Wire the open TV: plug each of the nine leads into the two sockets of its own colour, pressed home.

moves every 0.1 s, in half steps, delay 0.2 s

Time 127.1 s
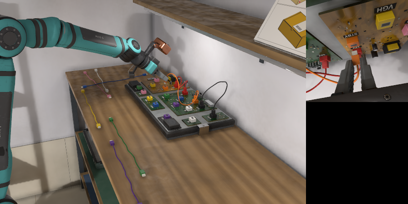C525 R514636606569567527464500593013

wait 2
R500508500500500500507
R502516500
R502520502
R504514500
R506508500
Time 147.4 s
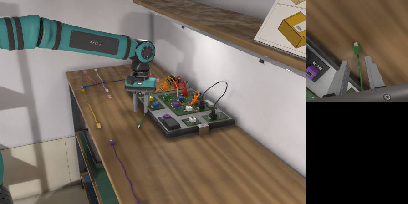C525 R487642534498599488402500518030

hold
R498500500
hold
hold
R498498500
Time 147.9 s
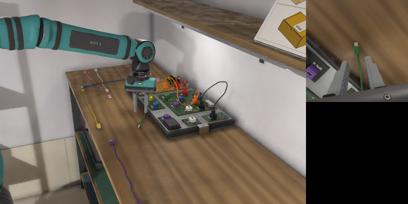C525 R487643534498599488402500518030

hold
hold
R500508496509500513500
R505520490517502527500
R505532488524502537500
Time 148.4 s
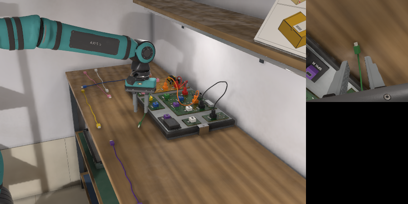C525 R487643534495599490402497518030

R501538490526504539500
R494540496521502529500
R490542499
R488536499
R488528501
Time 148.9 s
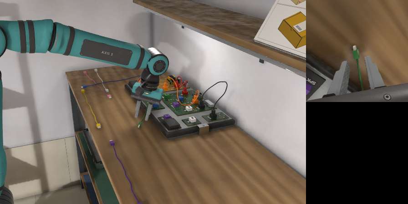C525 R487651533475597503405475517030

R492516500500500502500
hold
R498502500
hold
R498498500500500500470
